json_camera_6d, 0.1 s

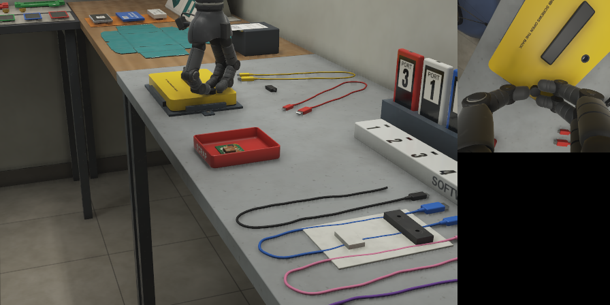R -40 -133 1368, 0 93 37, 60 -30 74, 11, tips 0 -18 159, 15 16 161, -15 15 160. Base. Camera 1278, -1 -93 -37
{"arm": {"position": [-0.040, -0.133, 1.368], "rotation": [-0.800, -0.222, 0.558, 0.600, -0.297, 0.742], "gripper": 0.011, "thumb": [0.000, -0.018, 0.159], "index": [0.015, 0.016, 0.161], "middle": [-0.015, 0.015, 0.160]}, "base": [0.000, 0.000, 0.000]}

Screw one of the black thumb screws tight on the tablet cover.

{"arm": {"position": [-0.038, -0.132, 1.368], "rotation": [-0.973, -0.084, 0.216, 0.232, -0.359, 0.904], "gripper": 0.017, "thumb": [0.000, -0.020, 0.159], "index": [0.015, 0.019, 0.161], "middle": [-0.015, 0.018, 0.161]}, "base": [0.000, 0.000, 0.000]}
